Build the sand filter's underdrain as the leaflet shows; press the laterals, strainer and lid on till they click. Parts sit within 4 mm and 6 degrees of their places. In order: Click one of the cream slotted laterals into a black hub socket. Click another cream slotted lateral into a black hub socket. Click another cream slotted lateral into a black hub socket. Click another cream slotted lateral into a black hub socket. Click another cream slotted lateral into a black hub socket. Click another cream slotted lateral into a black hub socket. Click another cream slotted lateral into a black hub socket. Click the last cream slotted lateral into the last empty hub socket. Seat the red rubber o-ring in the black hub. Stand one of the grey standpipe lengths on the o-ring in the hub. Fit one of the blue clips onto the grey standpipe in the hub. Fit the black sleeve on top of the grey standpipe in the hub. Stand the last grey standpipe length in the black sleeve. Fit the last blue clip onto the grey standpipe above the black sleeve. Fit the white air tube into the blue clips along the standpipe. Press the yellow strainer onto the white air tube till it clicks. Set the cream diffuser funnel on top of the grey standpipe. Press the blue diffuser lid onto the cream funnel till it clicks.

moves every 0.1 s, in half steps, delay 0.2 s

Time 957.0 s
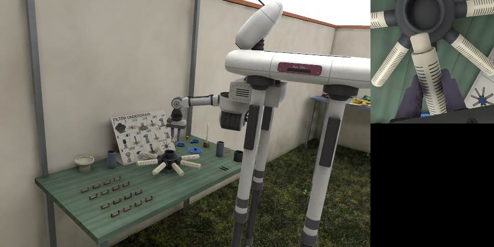C517 R495653666500600500404500528026e581582643

R509582518501506498500
R497580500502502501500
R496574492e489532501
R496558492e489524501
R497542495
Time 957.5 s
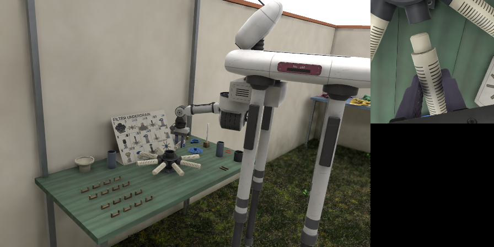C517 R498672674500600501406500535026e580592644

R498524496
hold
hold
hold
R498498496
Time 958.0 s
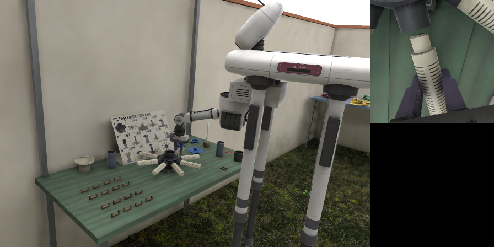C517 R498680673500600501406500535026e579596643

R498500490
R496500486
R494500482
R492500478
R491500474
